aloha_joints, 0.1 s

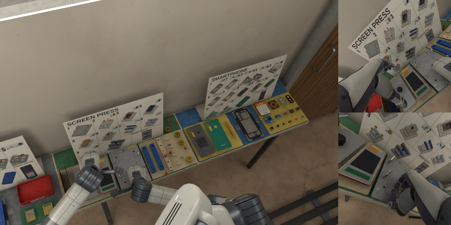R joints 15 7 -57 106 -20 -92 64, 435 14 11, 3 -1 -100, 98 -17 4, 9, tips 18 29 106, 18 65 108, 6 43 74, -10 40 66, -21 39 60. L joints 35 41 -43 128 31 -91 47, 479 150 173, 0 0 -100, -99 17 0, 96, tips 15 12 123, 21 -106 124, 4 -106 125, -13 -107 122, -28 -104 102. Torso joints 812. Base. Camera -12 158 1404, 44 -27 -86, -40 -91 8
[0.609, 0.722, -0.758, 2.242, 0.541, -1.580, 0.827, 1.00, 0.015, 0.012, 0.123, 0.021, -0.106, 0.124, 0.004, -0.106, 0.125, -0.013, -0.107, 0.122, -0.028, -0.104, 0.102, 0.254, 0.123, -0.992, 1.843, -0.345, -1.603, 1.124, 0.10, 0.018, 0.029, 0.106, 0.018, 0.065, 0.108, 0.006, 0.043, 0.074, -0.010, 0.040, 0.066, -0.021, 0.039, 0.060, 0.812, 0.000, 0.000, 0.000]

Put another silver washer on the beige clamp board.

[0.609, 0.722, -0.758, 2.241, 0.541, -1.580, 0.827, 1.00, 0.015, 0.012, 0.123, 0.021, -0.106, 0.124, 0.004, -0.106, 0.125, -0.013, -0.107, 0.122, -0.028, -0.104, 0.102, 0.250, 0.123, -0.993, 1.831, -0.348, -1.588, 1.131, 0.10, 0.018, 0.029, 0.106, 0.018, 0.065, 0.108, 0.006, 0.043, 0.074, -0.010, 0.040, 0.065, -0.021, 0.039, 0.060, 0.812, 0.000, 0.000, 0.000]
